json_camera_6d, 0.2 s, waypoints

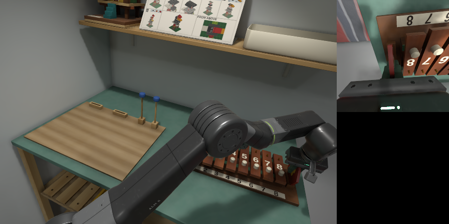R 466 218 759, 6 60 80, -93 -26 26, 7. Base. Camera 606, 9 -85 -51
{"arm": {"position": [0.466, 0.218, 0.759], "rotation": [-0.362, 0.756, -0.546, -0.930, -0.256, 0.262], "gripper": 0.007}, "base": [0.000, 0.000, 0.000]}

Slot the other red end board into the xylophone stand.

{"arm": {"position": [0.466, 0.219, 0.760], "rotation": [-0.361, 0.755, -0.547, -0.931, -0.257, 0.260], "gripper": 0.000}, "base": [0.000, 0.000, 0.000]}
